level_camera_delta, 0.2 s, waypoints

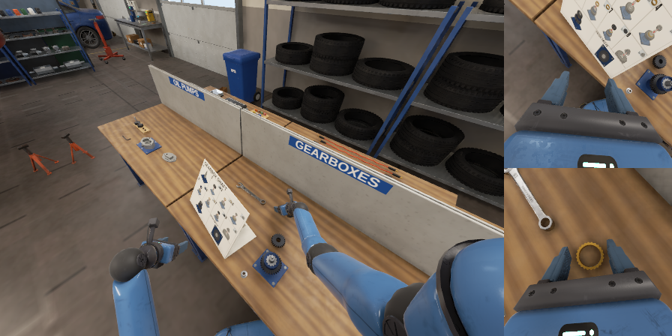R 172 918 592, -22 78 58, 94 0 35, 67. L -280 671 278, 10 82 57, 98 0 -18, 68. Base. Camera 947, 0 71 70, 100 0 0

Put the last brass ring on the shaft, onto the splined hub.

R500505500 L500500500 B500500500
